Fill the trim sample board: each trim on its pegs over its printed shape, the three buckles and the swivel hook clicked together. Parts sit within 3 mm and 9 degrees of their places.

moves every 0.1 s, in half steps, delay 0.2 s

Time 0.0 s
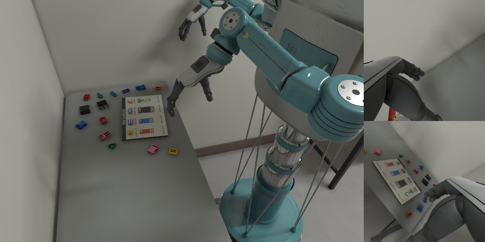C542 R515639552500600500411500454096t515488623i521606624m504606625e598615544 L507612390500600500589500546096t515512623i521394624m504394625e571575342

hold
Rm500498500
Ri498500500m500481499
Ri496500500m500456485
Ri495500500m501446462
Rm502460457
Ri498500500m502483470
Rm501496488
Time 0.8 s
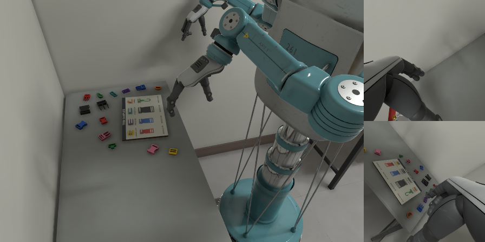C542 R515639552500600500411500454076t515488623i517605624m505552598e598615544 L507612390500600500589500546096t515512623i521394624m504394625e571575342

Rm500499494
Ri500499500m500500495
R499502496t500506501i500494501
R499506491500502500500t500511501i500489501
R497512480500504500500t500512501i500486498
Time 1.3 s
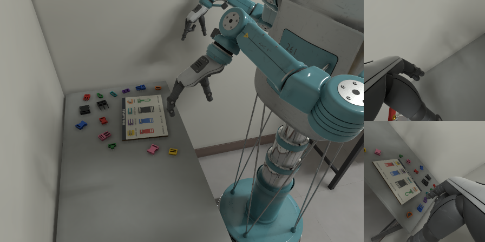C542 R515639552500600500411500454071t515488623i516604624m506543575e598615544 L507612390500600500589500546096t515512623i521394624m504394625e571575342

R492518468500506500500t500511499i499486492
R492526452500508500500t500511493i500487484
R489534441500508500500t500513485i501489486
R486544425500512500500t500510484i500497492
R483552411500514500500t500504494i499501500
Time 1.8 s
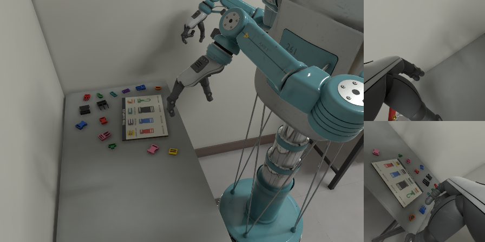C542 R513645541500600500409500459035t516511617i516579610m506543574e600619539 L507612390500600500589500546096t515512623i521394624m504394625e571575342

R481556400500516500500t500506500i501493497m500500498
R479560393499516502500t500501498i500498499m500500501
R476562388499518502500t500503499i500497500m500500499e499530451
R477564386500518500500t501511494i501491497m500500497e494520468
R478566388500518500500t500499499i500501500m500500501e485516478
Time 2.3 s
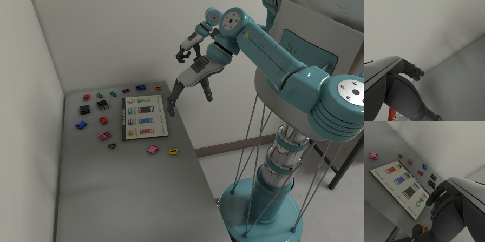C542 R509659517500600500404500472027t516517609i516575608m506543574e600628527 L507612390500600500589500546096t515512623i521394624m504394625e571575342

R480566389500518500500t500497498m500500502e475518480
R479566386500518500500t500494500e467524467
R479566386499518502500e459526460
R480564384499518502500e450524463
R481564387500518500500e441524458
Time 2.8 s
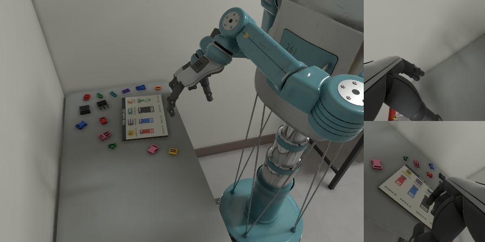C542 R503676487500600500401501489027t516518607i516576608m506544574e595634519 L507612390500600500589500546096t515512623i521394624m504394625e571575342

R478564388498518499500e439522446
R479564386498518499500e431516444
R481558393500516500500e425510448
R482552407499514502500e428504451
R486546421497512501500e436500454
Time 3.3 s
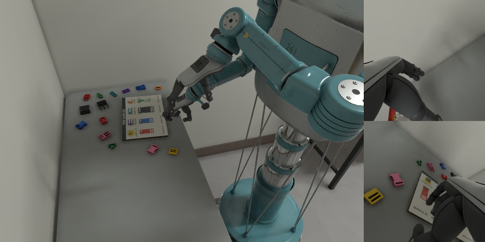C542 R497695454501600501400501506027t516517607i516576608m506544574e574640503 L507612390500600500589500546096t515512623i521394624m504394625e571575342

R487538434498512499500e441496456
R491536448500510500500e450494461
R493536461500506500500e461494467
R494532475e475494474
R498526487498502499500e489496483
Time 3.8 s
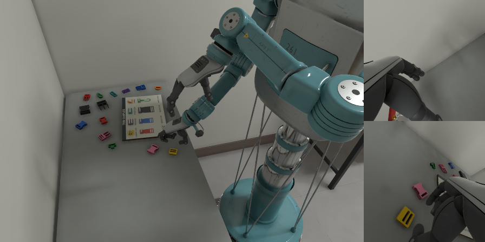C542 R494705438500600501401500515027t516517607i516576608m506544574e562639493 L507612390500600500589500546096t515512623i521394624m504394625e571575342

R500516494
hold
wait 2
R499502502
R499506504
R501508504
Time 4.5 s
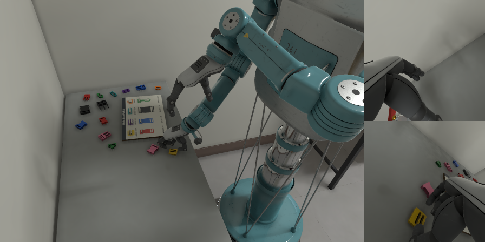C542 R493710436500600500401500517027t516517607i516576608m506544574e558639489 L507612390500600500589500546096t515512623i521394624m504394625e571575342

R501510503
R500512500
R498510499
R500510500
R500510500
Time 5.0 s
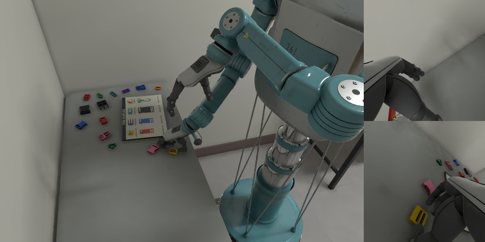C542 R493712436500600500401500517027t516517607i516576608m506544574e558638488 L507612390500600500589500546096t515512623i521394624m504394625e571575342

R500510500
R500510500
R501508498
hold
Ri500501500
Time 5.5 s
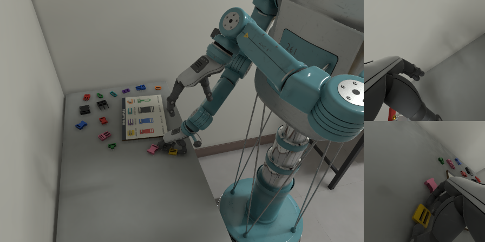C542 R493715436500600500401500517027t516517607i516576608m506544574e558638487 L507612390500600500589500546096t515512623i521394624m504394625e571575342

hold
Ri500499500
Rt501505500i501495500
hold
Ri500495500
Rt500502500i500495501
Ri500495501
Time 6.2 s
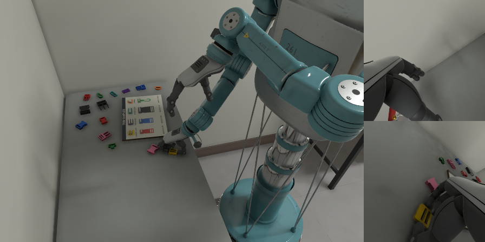C542 R493715436500600500401500517022t517521607i517572607m506544574e558638487 L507612390500600500589500546096t515512623i521394624m504394625e571575342

Ri501495500
Rt500500499i500499499
Rt500503499i500498499m500500498
Rt500505498i500497498m500500497
Ri501496499m500500497
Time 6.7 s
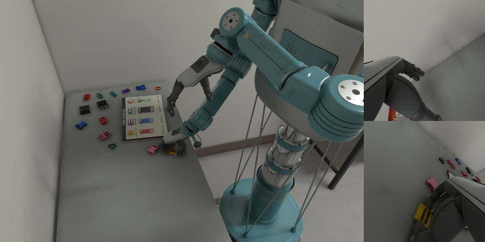C542 R493715436500600500401500517018t517522606i517567607m506544574e558638487 L507612390500600500589500546096t515512623i521394624m504394625e571575342

R500494500t501505499i501494499m500500497
R500484500m500500497
R499472502i501493498m500500497
R499462502t500505498m500500497e495500520
R499456502500498500500e491498526
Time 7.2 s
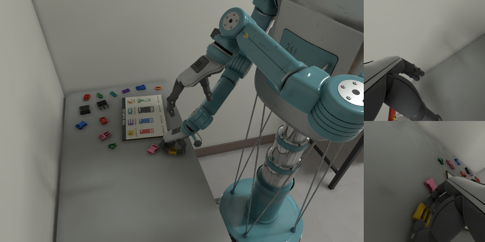C542 R493713436500600500401500517017t517524607i517567608m506544569e558638488 L507612390500600500589500546096t515512623i521394624m504394625e571575342

R499454504500494500500m500500497
R497448508500486500500
R495438513500480500500m500500497
R492422516500472500500
R491406520500466500500
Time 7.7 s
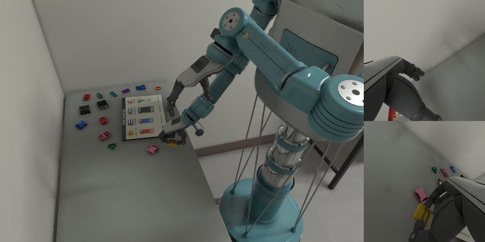C542 R493698438500600500400500508017t518524607i517567608m506544565e557638498 L507612390500600500589500546096t515512623i521394624m504394625e571575342

R491394524501462498500m500501499e462470576
R491388524501458498500e454460575
R491386524500458500500e452452570
R491386526500458500500
R489386526500458500500
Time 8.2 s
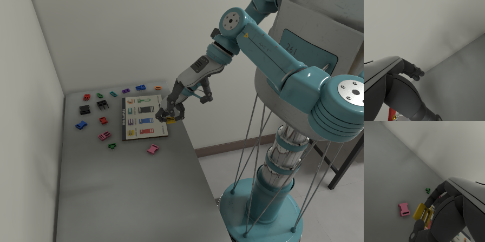C542 R491673443500600500403500476017t518524607i517568608m506545563e550632513 L507612390500600500589500546096t515512623i521394624m504394625e571575342

R489386526501458498500
R489388524501460498500
R490392522498462499500
R491406520498466499500
R494422517501472498500
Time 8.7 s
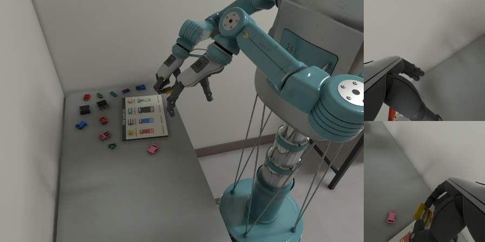C542 R488641451499600500421500439017t518524607i517568608m506545563e535613530 L507612390500600500589500546096t515512623i521394624m504394625e571575342

R495444513501480498500
R497466508500488500500
R497484503498494499500
R499494502
hold
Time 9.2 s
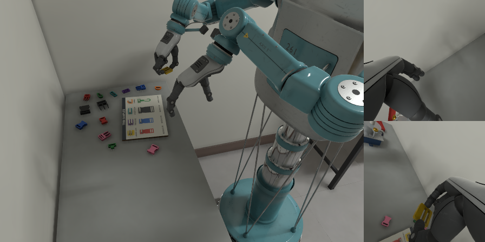C542 R487627454500600500432500426017t518524607i517568608m506545563e531605534 L507612390500600500589500546096t515512623i521394624m504394625e571575342

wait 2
R498502499 L500502500
R498510499e496506501 L500510500e499526502
R500522500e495514502 L500522500e498546506
R500532500e495526502 L500532500e496558505
R500538500e495534502 L498538499e496562505
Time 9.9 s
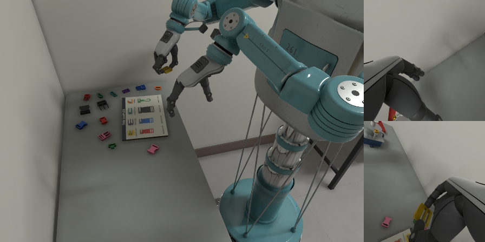C542 R487629454500600500432500426017t518524607i517568608m506545563e531606534 L507614390500600500589500546096t515512623i521394624m504394625e570580343

R500546500e495538502 L500548500e496570505
R500554500e497540503 L500554500e496574505
R500556500e497542503 L500556500e496572505
R500552500e497542503 L500552500e495568502
R500546500e495540502 L500546500e493562502
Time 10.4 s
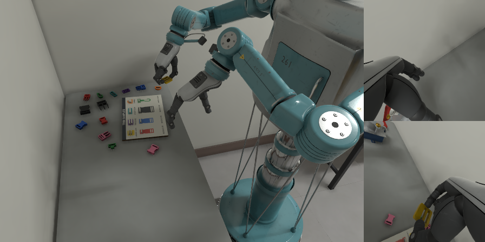C542 R487641454500600500432500426017t518524607i517568608m506545563e530616536 L507626390500600500589500546096t515512623i521394624m504394625e569599344

R500546500501500498500e496542501 L500546500e492562504
R500544500e494540500 L498544499e492558504
R500544500e495538502 L500544500501500498500e493558502
R500540500e495536502 L500540500e491556501
R500542500e495538502 L500542500e493556502
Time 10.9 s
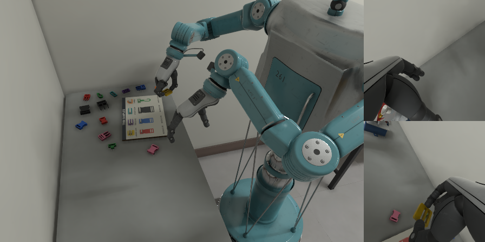C542 R487654454501600500432501426017t518524607i517568608m506545563e529627536 L506639390500600500589500546096t515512623i521394624m504394625e568615344

R500540500e495536502 L500542500e491554501
R498542499e494536504 L500544500e491556501
R498544499e494536504 L500544500e490558503
R500544500e494536504 L500544500e490560503
R502542501e494536504 L500542500e490558503
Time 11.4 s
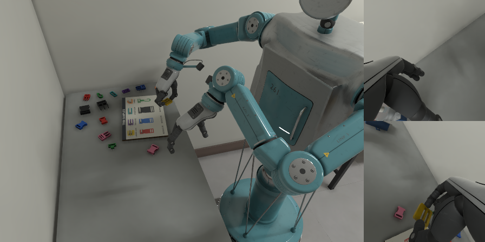C542 R487664454501600500432501426017t518524607i517568608m506545563e528635537 L506649390501600500589499546096t515512623i521394624m504394625e566627344

R500544500e494536504 L500544500e491556501
R500542500e494534504 L500542500e490550499
R500540500e494532504 L500540500e487542495
R500542500e494530506 L500540500e486534491
R500540500e494530506 L500540500e486528486
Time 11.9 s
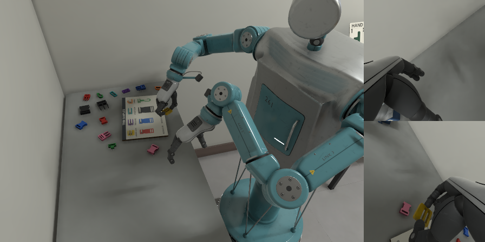C542 R487676454501600500432501426017t518524607i517568608m506545563e527645538 L506661390501600500589499546096t515512623i521394624m504394625e563642344

R500538500e494528506 L500538500e485524484
R500534500e492524506 L500534500e484524486
R500526500e489520507 L500526500e481522489
R502516501e494510506 L502516501e486514493
R502506501499500502500 L502506501499500502500e493504495
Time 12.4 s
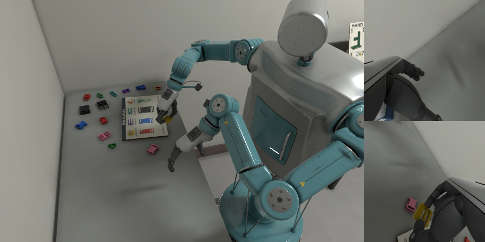C542 R487686453501600500432501426017t518524607i517568608m506545563e525652540 L506671390501600500589499546096t515512623i521394624m504394625e559650341

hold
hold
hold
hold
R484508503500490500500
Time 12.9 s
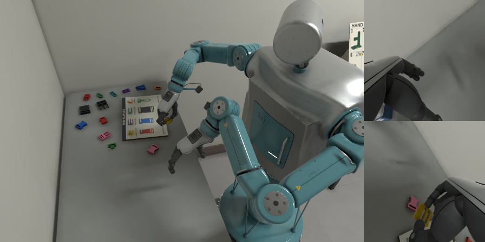C542 R487688454500600500432500426017t518524607i517568608m506545563e524653541 L507672390500600500589500546096t515512623i521394624m504394625e557652340

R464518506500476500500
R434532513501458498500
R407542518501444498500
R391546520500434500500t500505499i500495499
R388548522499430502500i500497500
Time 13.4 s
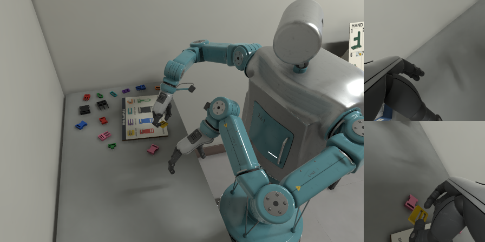C542 R477693456501600500450501413011t517528605i518562606m506545563e521654538 L507673390500600500589500546096t515512623i521394624m504394625e558652340

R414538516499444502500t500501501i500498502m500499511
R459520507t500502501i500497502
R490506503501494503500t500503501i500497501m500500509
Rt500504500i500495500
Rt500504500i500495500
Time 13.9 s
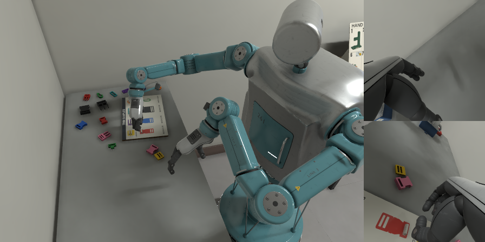C542 R457701459501600500491500400004t517531606i518558608m506543571e512661525 L506673390500600500589500546096t515512623i521394624m504394625e557652340

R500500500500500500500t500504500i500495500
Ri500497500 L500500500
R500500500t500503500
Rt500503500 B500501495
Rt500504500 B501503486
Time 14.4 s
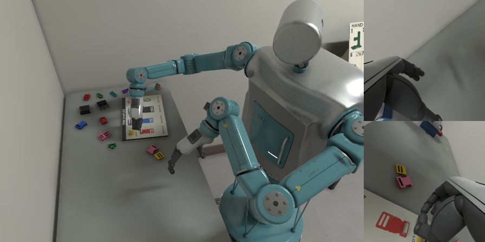C542 R457701459501600500492500400000t517537606i519552608m506544574e512661525 L507673390500600500589500546096t515512623i521394624m504394625e557652340

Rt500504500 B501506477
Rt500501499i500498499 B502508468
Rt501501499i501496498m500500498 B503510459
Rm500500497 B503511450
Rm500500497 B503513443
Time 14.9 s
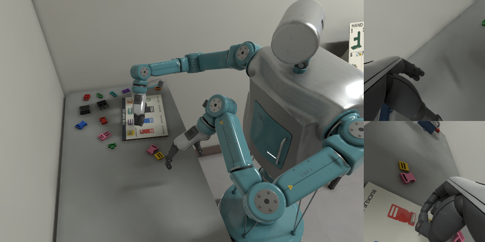C542 R459701467500600500485500401000t517540607i519552608m506544574e519662529 L504673395500600500592500540096t515512623i521394624m504394625e551652342

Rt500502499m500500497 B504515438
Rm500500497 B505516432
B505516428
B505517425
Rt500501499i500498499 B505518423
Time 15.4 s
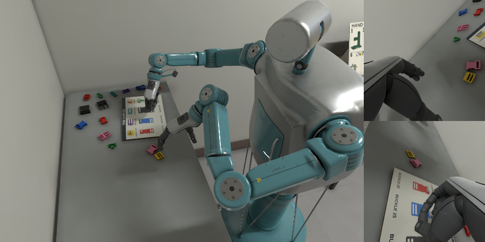C542 R472701497500600500460500408000t518540606i520551608m506544569e549662543 L497673416500600500599500515096t515512623i521394624m504394625e527652354

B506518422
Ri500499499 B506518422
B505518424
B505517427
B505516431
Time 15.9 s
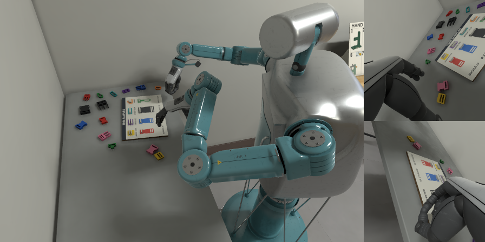C542 R494701524500600499437500422000t517539606i519551608m506544569e577662547 L496673439500600500599500488096t515512623i521394624m504394625e510652369

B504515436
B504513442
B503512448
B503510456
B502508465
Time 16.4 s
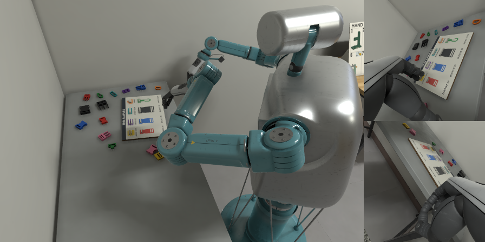C542 R521701543500600499419500441000t517539606i519551608m506544569e607662544 L501673460500600500593500463096t515512623i521394624m504394625e496652389

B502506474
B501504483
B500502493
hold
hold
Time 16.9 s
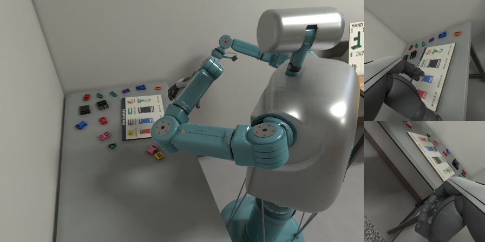C542 R536701549500600499412500452000t517539606i519551608m506544569e621662540 L505673470500600500587500451096t515512623i521394624m504394625e491652400

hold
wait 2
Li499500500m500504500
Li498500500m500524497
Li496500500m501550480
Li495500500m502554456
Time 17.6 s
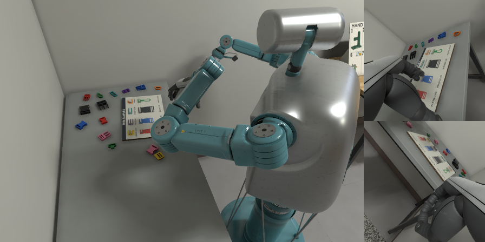C542 R536701549500600499412500452000t517539606i519551608m506544569e621662540 L506673470500600500587500451096t515512623i521394624m504397625e491652400

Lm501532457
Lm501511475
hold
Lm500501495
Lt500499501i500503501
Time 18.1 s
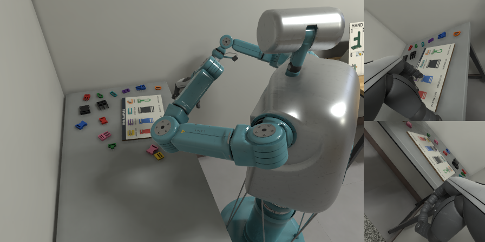C542 R536701549500600499412500452000t517539606i519551608m506544569e621662540 L506673470500600500587500451071t515512623i515396624m506455579e491652400

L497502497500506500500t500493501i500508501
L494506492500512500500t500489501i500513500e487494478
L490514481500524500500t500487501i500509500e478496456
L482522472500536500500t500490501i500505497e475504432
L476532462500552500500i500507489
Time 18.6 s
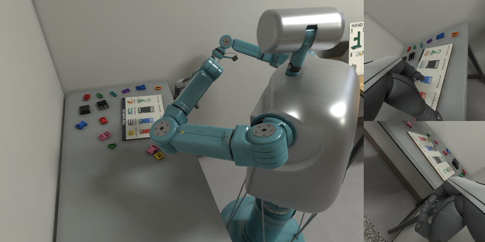C542 R536701549500600499412500452000t517539606i519551608m506544569e621662540 L505673469500600500585500447061t515507624i515406627m506456574e490651398

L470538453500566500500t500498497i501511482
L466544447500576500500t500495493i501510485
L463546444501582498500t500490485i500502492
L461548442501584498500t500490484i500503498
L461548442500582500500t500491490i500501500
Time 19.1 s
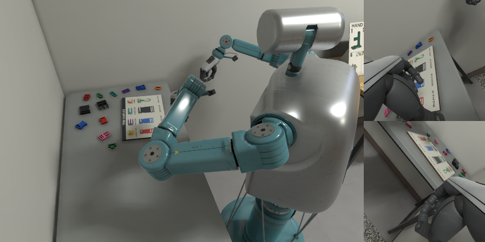C542 R536701549500600499412500452000t517539606i519551608m506544569e621662540 L497683457499600500541500409038t516492621i516423608m506456574e485654365

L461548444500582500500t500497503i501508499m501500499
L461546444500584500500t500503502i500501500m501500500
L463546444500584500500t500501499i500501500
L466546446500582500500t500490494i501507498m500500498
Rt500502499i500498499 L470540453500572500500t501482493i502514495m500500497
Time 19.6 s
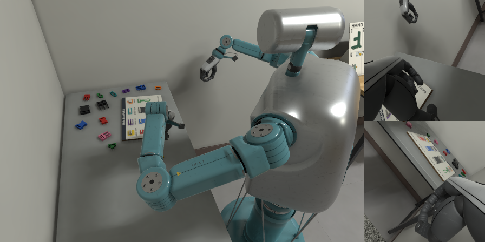C542 R536701549500600499412500452000t517539606i519551608m506544569e621662540 L487696442500600500467500405028t516485612i517427607m507456574e487653350

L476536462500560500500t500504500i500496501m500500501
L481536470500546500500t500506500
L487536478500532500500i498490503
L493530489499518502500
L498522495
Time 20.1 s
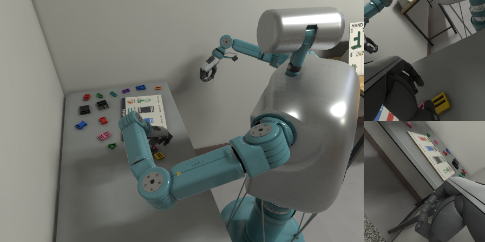C542 R536701549500600499412500452000t517539606i519551608m506544569e621661540 L481706432500600500425501434023t516480608i517428607m507456574e487656353

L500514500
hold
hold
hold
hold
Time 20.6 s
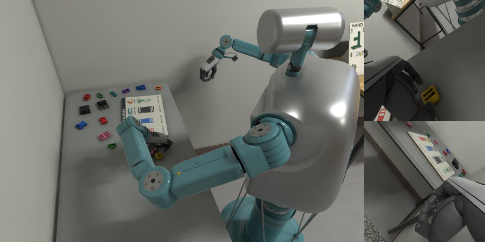C542 R536701549500600499412500452000t517539606i519551608m506544569e621661540 L480711430500600500420500441025t516481607i516425608m507456575e487657355

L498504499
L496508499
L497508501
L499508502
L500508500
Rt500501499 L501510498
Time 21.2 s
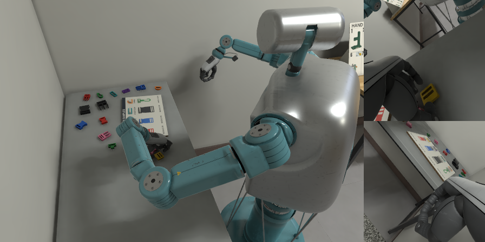C542 R536701549500600499412500452000t517539606i519551608m506544569e621662540 L479712430500600500420500440025t516481607i516425608m507456575e487658355

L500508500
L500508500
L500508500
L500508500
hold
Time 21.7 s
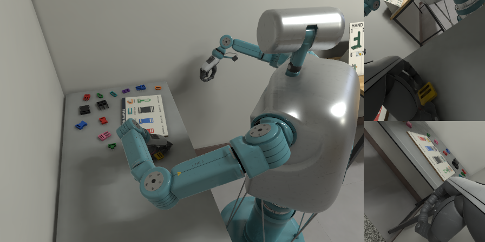C542 R536701549500600499412500452000t517539606i519551608m506544569e621662540 L479714430500600500420500441025t516481607i516425608m507456575e488659355

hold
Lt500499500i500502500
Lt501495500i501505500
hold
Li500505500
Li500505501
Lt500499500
